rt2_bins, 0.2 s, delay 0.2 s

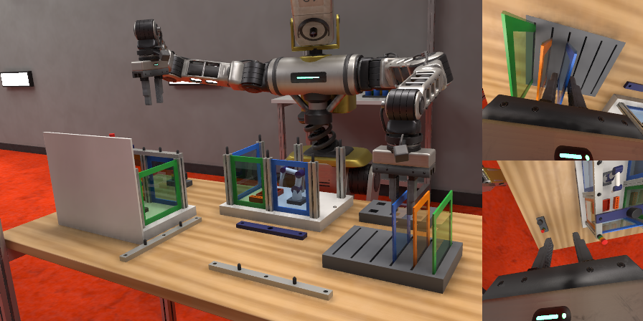R 380 -400 315, 0 0 -100, 100 -9 0, 39. L 583 385 125, 0 0 -100, -8 -100 0, 20. Base. Camera 1548 579 477, -84 -49 -24, -49 87 -7

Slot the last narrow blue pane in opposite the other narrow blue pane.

0 128 128 128 128 128 128 165 128 128 128 128 128 128 254 128 128 128
